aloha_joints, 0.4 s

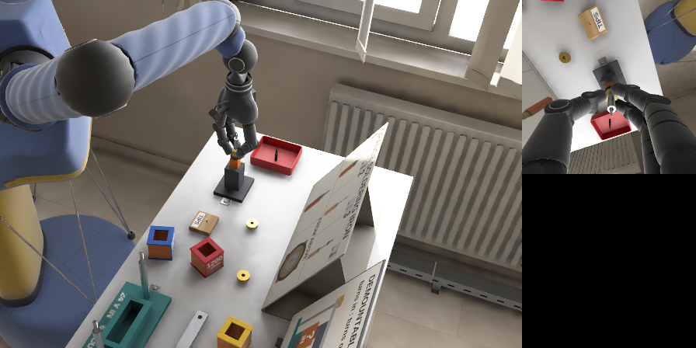R joints -30 132 45 130 -71 31 38, 560 -309 143, 0 -1 -100, -56 83 0, 7, tips 0 -16 176, 15 13 177, -15 16 177. Torso joints 492. Camera 409 -1487 1182, 13 71 -69, 99 -13 5
[-0.522, 2.303, 0.787, 2.273, -1.234, 0.534, 0.663, 0.05, 0.000, -0.016, 0.176, 0.015, 0.013, 0.177, -0.015, 0.016, 0.177, 0.492]

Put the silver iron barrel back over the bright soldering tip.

[-0.533, 2.293, 0.805, 2.279, -1.250, 0.531, 1.428, 0.00, 0.000, -0.003, 0.171, 0.015, 0.003, 0.173, -0.015, 0.003, 0.173, 0.492]
